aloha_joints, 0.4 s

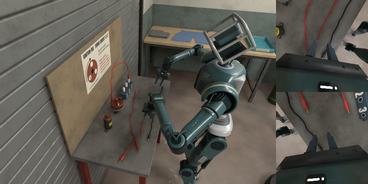R joints 57 72 -71 118 -109 64 -30, 430 -282 98, 28 18 -94, 94 -25 23, 32. L joints 53 50 -63 120 -118 81 -17, 428 150 118, 25 -23 -94, -96 -20 -20, 32. Torso joints 477. Base. Camera 274 1080 1012, 19 -78 -60, -97 -25 2
[0.931, 0.870, -1.093, 2.102, -2.051, 1.415, -0.288, 0.29, 0.994, 1.255, -1.245, 2.059, -1.904, 1.123, -0.525, 0.29, 0.477, 0.000, 0.000, 0.000]

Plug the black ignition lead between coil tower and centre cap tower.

[0.981, 0.847, -1.213, 2.101, -2.136, 1.639, -0.320, 0.29, 1.017, 1.241, -1.297, 2.069, -2.040, 1.353, -0.583, 0.29, 0.477, 0.000, 0.000, 0.000]
